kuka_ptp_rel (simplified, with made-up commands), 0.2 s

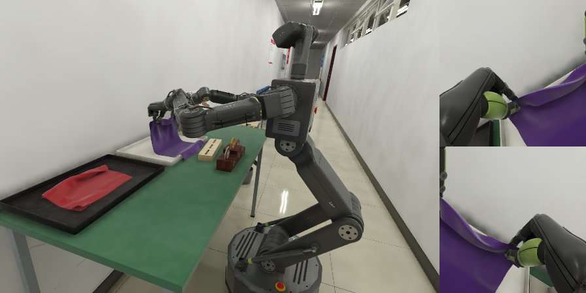R joints 71 19 -68 80 30 -53 54, 673 -1 938, 35 22 -91, 90 20 39, 0, tips 15 38 125, 16 53 126, 6 45 63, -11 43 56, -22 42 51. L joints 72 42 -70 96 31 -58 64, 653 174 950, 39 -12 -91, -92 -3 -39, 0, tips 15 -40 125, 16 -55 126, 6 -45 63, -10 -43 56, -22 -42 51. Torso joints 359. Base. Camera -123 1083 1235, 39 -86 -33, -90 -43 6

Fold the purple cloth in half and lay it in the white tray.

R: PTP_REL {A1 0.45, A2 -0.73, A3 -0.21, A4 -3.31, A5 3.00, A6 2.38, A7 -3.11}
L: PTP_REL {A1 -0.04, A2 -1.01, A3 0.03, A4 -1.53, A5 0.28, A6 -0.76, A7 0.47}
